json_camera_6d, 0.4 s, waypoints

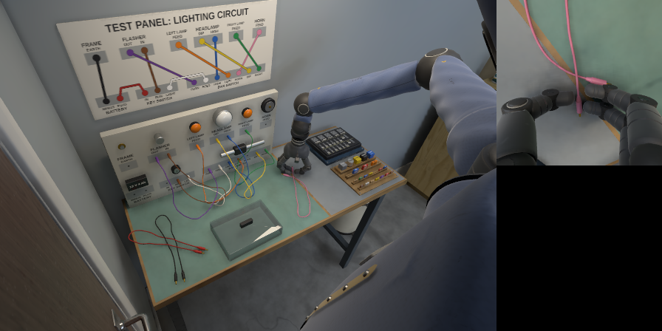R 207 32 1317, -3 74 68, -98 -14 11, 14, tips 0 -19 158, 15 18 160, -15 18 160. Base. Camera 912, 3 -74 -68
{"arm": {"position": [0.207, 0.032, 1.317], "rotation": [-0.175, 0.663, -0.728, -0.984, -0.141, 0.109], "gripper": 0.014, "thumb": [0.000, -0.019, 0.158], "index": [0.015, 0.018, 0.160], "middle": [-0.015, 0.018, 0.160]}, "base": [0.000, 0.000, 0.000]}

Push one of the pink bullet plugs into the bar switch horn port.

{"arm": {"position": [0.206, 0.035, 1.320], "rotation": [-0.174, 0.662, -0.729, -0.984, -0.140, 0.108], "gripper": 0.005, "thumb": [0.000, -0.015, 0.158], "index": [0.015, 0.013, 0.160], "middle": [-0.015, 0.014, 0.160]}, "base": [0.000, 0.000, 0.000]}
